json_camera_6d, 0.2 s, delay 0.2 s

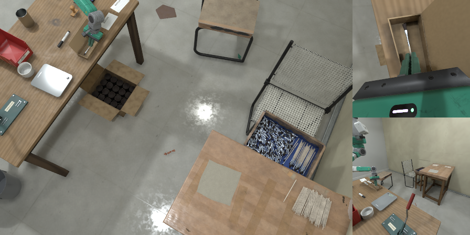R -559 -479 1903, -37 51 77, -87 -49 -10, 4. Base. Camera 1867, 0 -34 -94
{"arm": {"position": [-0.559, -0.479, 1.903], "rotation": [-0.330, 0.706, -0.627, -0.866, -0.490, -0.096], "gripper": 0.004}, "base": [0.000, 0.000, 0.000]}

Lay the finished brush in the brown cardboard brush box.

{"arm": {"position": [-0.562, -0.475, 1.920], "rotation": [-0.330, 0.706, -0.626, -0.866, -0.491, -0.097], "gripper": 0.015}, "base": [0.000, 0.000, 0.000]}
